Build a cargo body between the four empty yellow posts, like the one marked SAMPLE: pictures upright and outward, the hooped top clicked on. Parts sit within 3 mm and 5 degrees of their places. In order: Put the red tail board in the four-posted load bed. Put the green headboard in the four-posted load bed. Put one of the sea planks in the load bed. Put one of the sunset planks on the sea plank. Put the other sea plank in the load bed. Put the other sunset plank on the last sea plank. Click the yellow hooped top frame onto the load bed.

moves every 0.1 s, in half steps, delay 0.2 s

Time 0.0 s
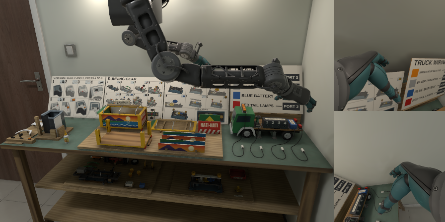C521 R620580479520564574593512464096t515488623i521606624m504606625r487607622e496541459 L565580631571568479482488402096t515512623i521394624m504394625r487393622e442525642

hold
B498500495
B492500481
B484500462
B477500445
B473499435
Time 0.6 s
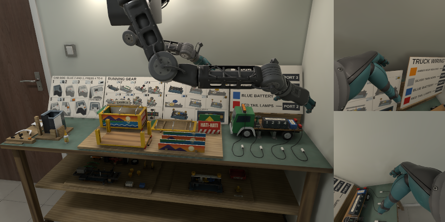C521 R614580473524564573591512460096t515488623i521606624m504606625r487607622e489540459 L567580627570567475477488403096t515512623i521394624m504394625r487393622e444525643

B472497433
B474496437
B479496448
B486497464
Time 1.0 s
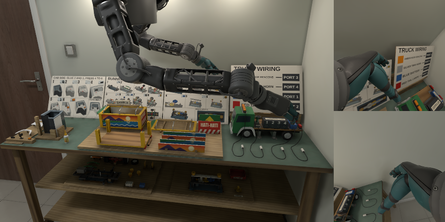C521 R586581449537564567582512444096t515488623i521606624m504606625r487607622e462541458 L568580609564568463461488409096t515512623i521394624m504394625r487393622e451525647

B494499483
B500500494
B504501493
B506502485
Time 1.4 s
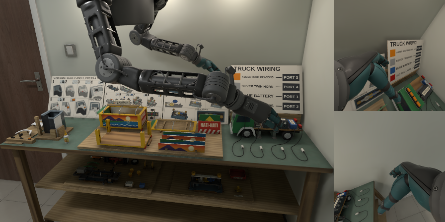C521 R576581441541564565578512439096t515488623i521606624m504606625r487607622e452541458 L568580602561568459454488412096t515512623i521394624m504394625r487393622e454525648

B508502476
B509503469
B511504462
B513505456
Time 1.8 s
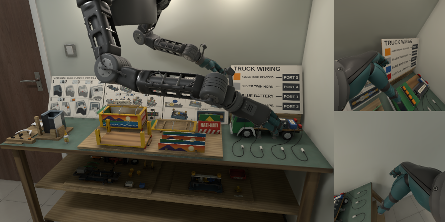C521 R572580433545564562574512434096t515488623i521606624m504606625r487607622e450541458 L574580594559567455449488415096t515512623i521394624m504394625r487393622e462525647

B516506450
B518508444
B520510438
B522512433
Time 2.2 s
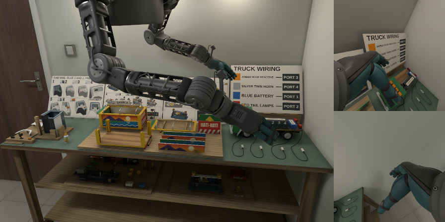C521 R561580417553564555565512425096t515488623i521606624m504606625r487607622e444541458 L585580577552568448438488422096t515512623i521394624m504394625r487393622e482525644

B524514428
B525517424
B526519421
B527522418
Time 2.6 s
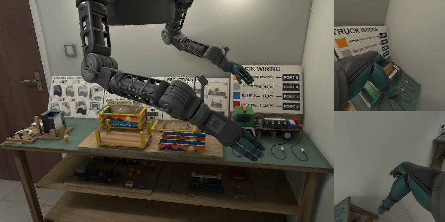C521 R544580398563564544548512413096t515488623i521606624m504606625r487607622e437541461 L599580549541567439424488436096t515512623i521394624m504394625r487393622e511525636

B527525414
B526527411
B525529410
B523532410
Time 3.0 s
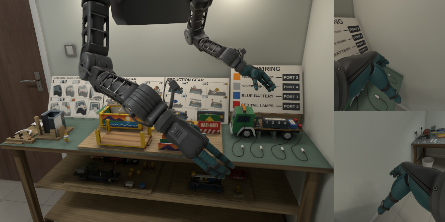C521 R521581382572564528527512404096t515488623i521606624m504606625r487607622e432541470 L611580517525568431411488456096t515512623i521394624m504394625r487393622e546525622

B522534409
B520535409
B517535409
B514536410
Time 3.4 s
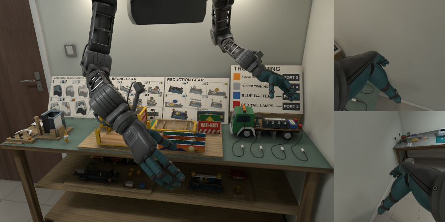C521 R495580376576564509501512401096t515488623i521606624m504606625r487607622e430541483 L615580483507567427403488480096t515512623i521394624m504394625r487393622e579525601

B512535412
B509535414
B506533417
B504532420
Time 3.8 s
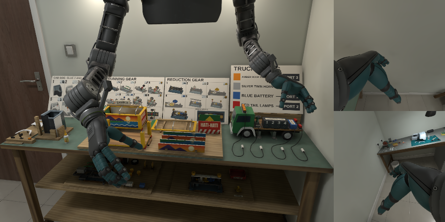C521 R469580380576564489477512403096t515488623i521606624m504606625r487607622e433541500 L612580454489567427401488505096t515512623i521394624m504394625r487393622e606525577

B503530424
B501527429
B499524434
B498522439
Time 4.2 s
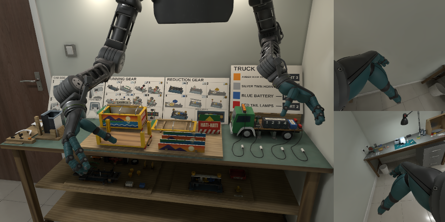C521 R448580392572564473457512411096t515488623i521606624m504606625r487607622e439541516 L604580433473568431404488526096t515512623i521394624m504394625r487393622e625525555

B498520444
B497517450
B497514456
B497511462
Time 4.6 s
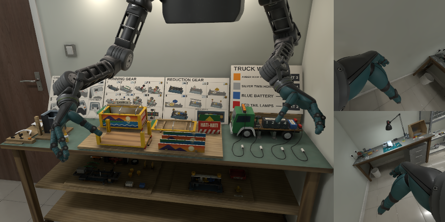C521 R434580405567564462443512419096t515488623i521606624m504606625r487607622e445541530 L594580421462568437410488541096t515512623i521394624m504394625r487393622e634525538

B497509469
B498507476
B499505484
B499502491
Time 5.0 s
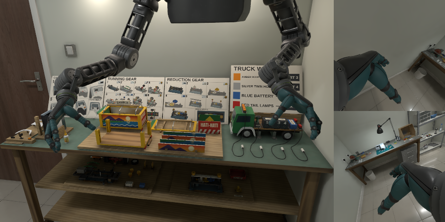C521 R426581415563564456436512424096t515488623i521606624m504606625r487607622e449541538 L588580416457568440414488549096t515512623i521394624m504394625r487393622e638525528

hold
hold
hold
hold
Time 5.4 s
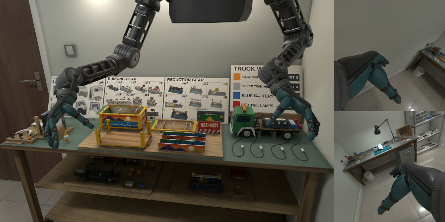C521 R425580416562564455434512425096t515488623i521606624m504606625r487607622e449541539 L586580415456568441415488551096t515512623i521394624m504394625r487393622e639525527

hold
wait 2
Ri501500500r500494501
Ri502500500m501500500r500467498
Rm502500500r502438474
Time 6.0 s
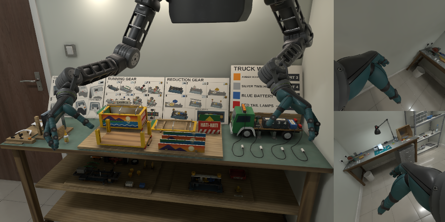C521 R425580416562564455434512425096t515488623i521606624m504606625r487607622e449541539 L586580415456568441415488551096t515512623i521394624m504394625r487393622e639525527

Ri502500500m502500500r502445453
Rr504471450
Rr501493473
hold
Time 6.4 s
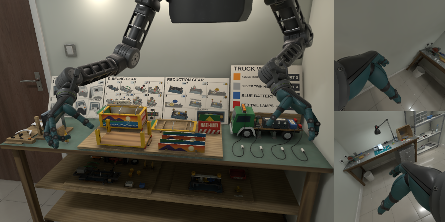C521 R425580416562564455434512425096t515488623i524605624m506606625r490542586e449541539 L586580415456568441415488551096t515512623i521394624m504394625r487393622e639525527

Rr500500495
R497508505502500505500t500510501i500486501m500489500r500501496
R489526519506500516500t500512501i500485501m500488500
R480546535510498531500t500513501i500487500m500488500
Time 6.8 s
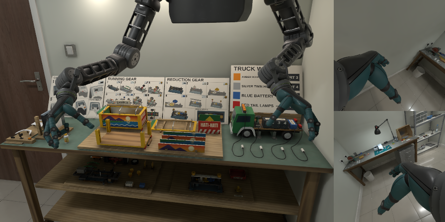C521 R425581416562564455434512425096t515488623i524605625m506606625r490540568e449541539 L586580415456568441415488551096t515512623i521394624m504394625r487393622e639525527

R471564548513496543500t500512500i500489500m500488500
R468568556514492551500t500513500i500488500m500488500
R466566559515490553500t500512500i500488500m500488500
R467558557514488555500t500511500i500488500m500488500
